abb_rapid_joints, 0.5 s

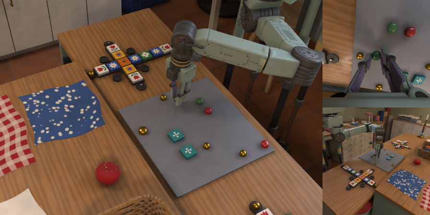R joints -59 100 76 115 75 98 124, 654 1 55, 0 0 -100, 5 100 0, 24. Torso joints 553. Camera 1446 625 1054, -52 -45 -73, -70 72 5
MoveAbsJ [-58.7,99.7,76.1,114.8,75.2,98.4,124.4], vmax, fine, tool0;
g_MoveTo 24.0;
Set_torso [552.6];

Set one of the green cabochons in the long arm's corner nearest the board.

MoveAbsJ [-44.5,104.6,76.0,116.6,70.6,95.5,101.6], vmax, fine, tool0;
g_MoveTo 0.1;
